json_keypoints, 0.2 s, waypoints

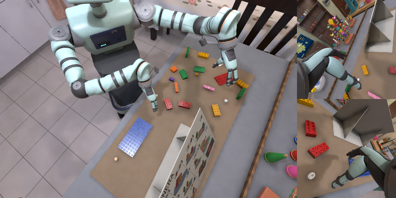R 530 95 81, -1 -1 -100, 100 -2 -1, 81, tips 13 -10 103, 18 89 104, 3 89 106. L 615 378 283, 0 0 -100, -100 -8 0, 81, tips 13 10 103, 18 -89 104, 3 -90 105. Base. Camera 859 -6 819, -43 11 -90, 36 93 -6
{"right": {"points": [530.9, 96.9, 201.5, 479.5, 96.5, 81.9, 580.1, 94.4, 81.1], "thumb": [12.7, -10.2, 103.3], "index": [17.7, 88.9, 104.3], "middle": [3.1, 89.2, 105.6]}, "left": {"points": [615.5, 377.4, 403.3, 565.3, 373.8, 283.3, 665.6, 381.7, 283.3], "thumb": [12.7, 10.3, 103.3], "index": [17.8, -89.1, 104.3], "middle": [3.5, -89.6, 105.2]}, "base": [0.0, 0.0, 0.000]}

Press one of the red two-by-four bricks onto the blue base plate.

{"right": {"points": [541.4, 143.5, 196.3, 491.0, 146.3, 76.4, 591.2, 139.9, 76.2], "thumb": [12.7, -10.4, 103.2], "index": [17.6, 89.3, 104.5], "middle": [3.2, 89.5, 105.6]}, "left": {"points": [615.2, 377.2, 403.7, 565.0, 373.5, 283.7, 665.3, 381.1, 283.7]}, "base": [-0.1, 0.0, -0.001]}
